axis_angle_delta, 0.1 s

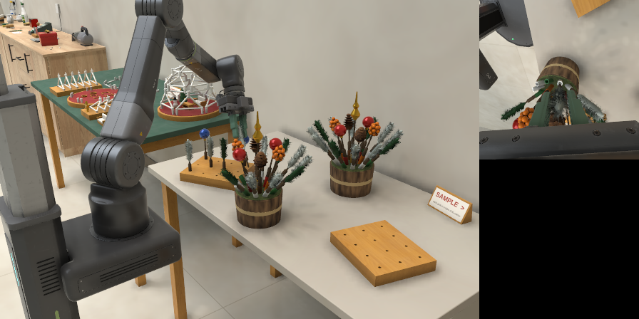R 524 111 225, -20 -47 -86, 96 5 -26, 24. Base. Camera -312 -1103 756, 52 76 -39, 82 -57 -3

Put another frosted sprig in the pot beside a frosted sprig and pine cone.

position: -0.3 -1.2 -1.5; gripper: 2.3
base: 0.0 0.0 0.0
